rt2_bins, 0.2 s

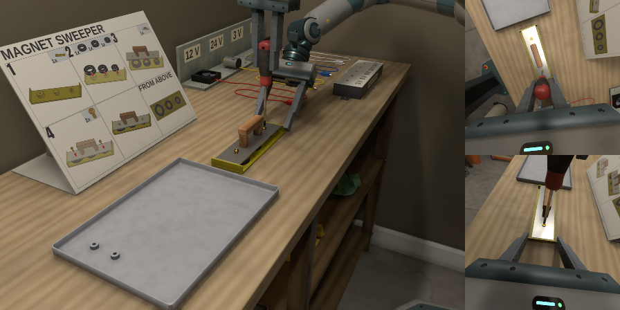R 569 -105 22, 13 69 -71, 98 -19 0, 75. L 577 -61 184, 0 0 -100, 94 -34 0, 32. Camera 338 875 473, 28 -83 -48, -95 -32 0

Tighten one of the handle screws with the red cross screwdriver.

0 128 128 128 128 128 128 125 128 128 126 129 128 153 254
